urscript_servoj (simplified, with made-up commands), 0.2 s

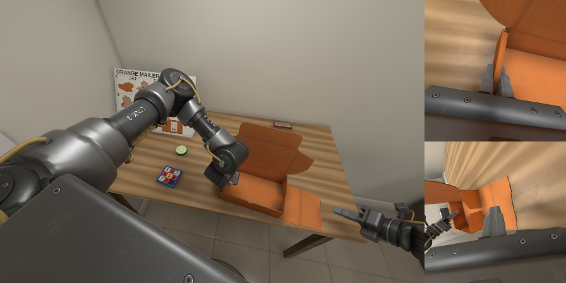R joints 63 62 -100 106 -15 5 -55, 500 -251 80, 34 69 -63, 10 -70 -71, 0. L joints 82 13 -122 115 -74 -49 23, 475 150 44, 50 6 -87, 12 -99 0, 9. Torso joints 794. Base. Head 27 49. Camera 119 35 687, 58 29 -76, 45 -89 0
right: servoj([1.1078, 1.0850, -1.7487, 1.8433, -0.2614, 0.0824, -0.9528])
right: rq_move(255)
left: servoj([1.4239, 0.2221, -2.1281, 2.0032, -1.2917, -0.8629, 0.4048])
left: rq_move(234)
set_torso([0.794])
set_base([0.000, 0.000, 0.0000])
set_head([0.4695, 0.8609])

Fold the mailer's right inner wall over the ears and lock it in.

right: servoj([1.0819, 1.0531, -1.7786, 1.7757, -0.2156, 0.1095, -0.9773])
left: servoj([1.4112, 0.2879, -2.1176, 2.0265, -1.2008, -0.9082, 0.3193])
left: rq_move(240)
set_torso([0.796])
set_base([0.000, 0.000, 0.0001])
